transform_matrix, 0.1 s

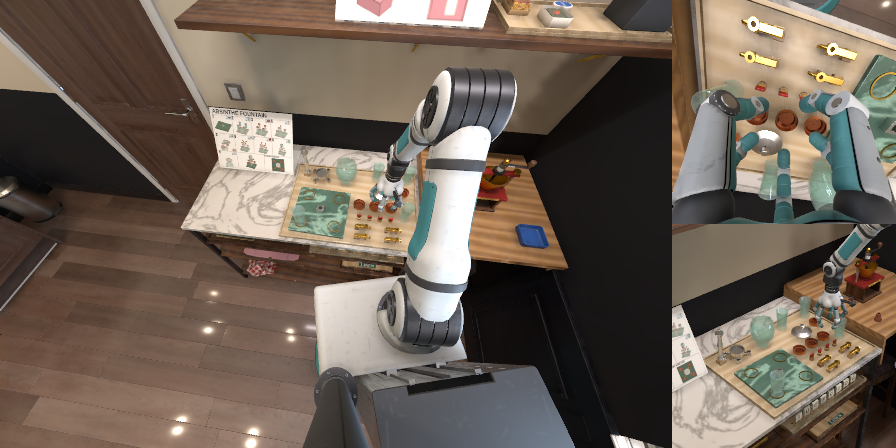R 541 -100 1020, 0 1 -100, 81 59 0, 67, tips 0 -42 146, 40 -13 146, 25 34 147, -25 34 147, -40 -13 146. Base. Camera 9 178 1791, 50 -6 -86, -13 -99 0
matrix: -0.585 0.811 -0.003 0.541 0.811 0.585 0.006 -0.100 0.007 0.001 -1.000 1.020; gripper: 0.067; thumb: 0.000 -0.042 0.146; index: 0.040 -0.013 0.146; middle: 0.025 0.034 0.147; ring: -0.025 0.034 0.147; little: -0.040 -0.013 0.146
base: 0.000 0.000 0.000

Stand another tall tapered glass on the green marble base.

matrix: -0.585 0.811 -0.003 0.537 0.811 0.585 0.000 -0.155 0.001 -0.002 -1.000 1.019; gripper: 0.068; middle: 0.025 0.034 0.146
